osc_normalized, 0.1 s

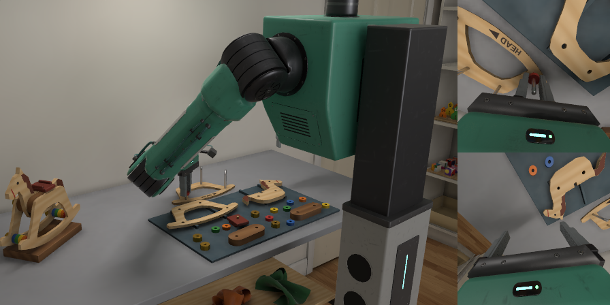R 446 -302 176, 0 1 -100, 36 93 1, 110. L 585 68 39, 0 1 -100, -48 88 0, 22. Base. Camera -684 951 673, 73 -61 -31, -64 -77 2

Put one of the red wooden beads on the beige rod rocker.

[0.000, 0.000, 0.000, 0.000, 0.000, 0.000, -1.00, -0.001, -0.001, -0.025, 0.000, 0.000, 0.000, 0.77, 0.000, 0.000, 0.000]
